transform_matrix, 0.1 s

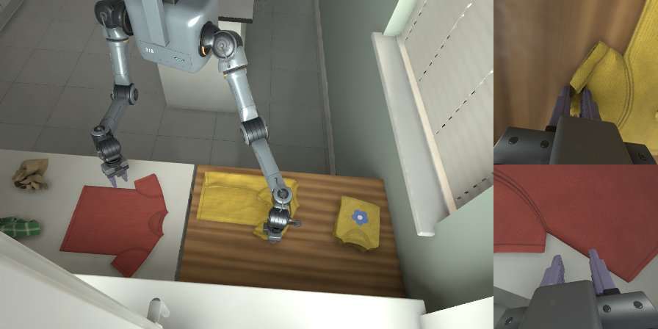R 518 -66 846, 17 -1 -99, 89 -44 16, 40. L 498 636 794, 1 0 -100, -96 -27 -1, 19. Base. Camera 992 636 2093, -52 -15 -84, -35 94 5
right matrix: 0.433 0.885 0.171 0.518 0.899 -0.438 -0.006 -0.066 0.069 0.156 -0.985 0.846; gripper: 0.040
left matrix: 0.271 -0.963 0.005 0.498 -0.963 -0.271 0.004 0.636 -0.002 -0.006 -1.000 0.794; gripper: 0.019
base: 0.000 0.000 0.000

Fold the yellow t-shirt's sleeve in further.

right matrix: 0.433 0.885 0.170 0.517 0.899 -0.438 -0.007 -0.067 0.069 0.156 -0.985 0.846
left matrix: 0.271 -0.963 0.000 0.493 -0.963 -0.271 0.001 0.633 -0.001 0.000 -1.000 0.791; gripper: 0.014
